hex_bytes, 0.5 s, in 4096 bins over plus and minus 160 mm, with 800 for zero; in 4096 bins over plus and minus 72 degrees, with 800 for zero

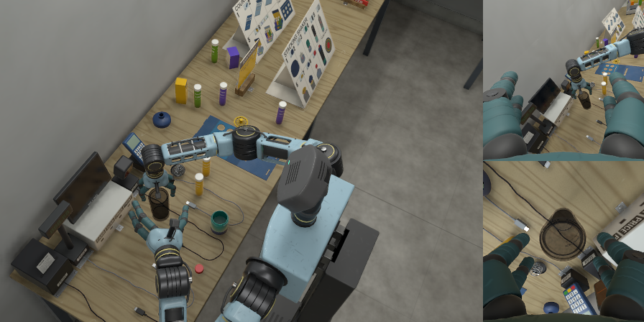R -183 1570 872, 0 100 0, -98 0 -22, 85, tips 19 -50 131, 19 51 131, -19 50 131, -19 -51 131. L -125 1162 585, -23 29 93, 93 35 12, 112, tips 19 66 131, 19 -66 131, -19 -66 131, -19 66 131. Base. Camera 1737, 6 84 54, 100 -7 0

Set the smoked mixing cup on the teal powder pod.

8077F89DC8048007F23E0800800800800800800800800800800800800800800800800800800000800800800800800800800800800800800800800800800
